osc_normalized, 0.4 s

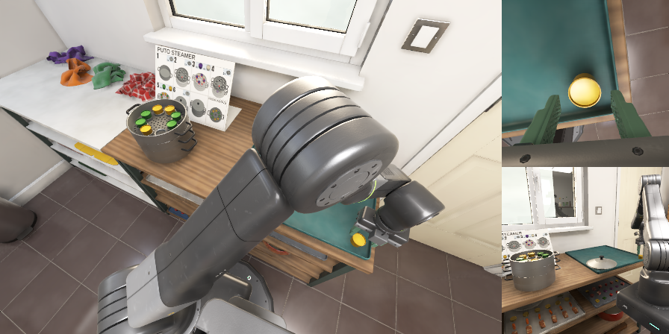R -399 -362 842, 1 0 -100, -98 19 -1, 54. Base. Camera -147 -71 1446, 21 -55 -81, -93 -36 0

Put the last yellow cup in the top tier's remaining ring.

[0.004, -0.001, -0.086, 0.000, 0.000, 0.000, 0.02, 0.000, 0.000, 0.000]
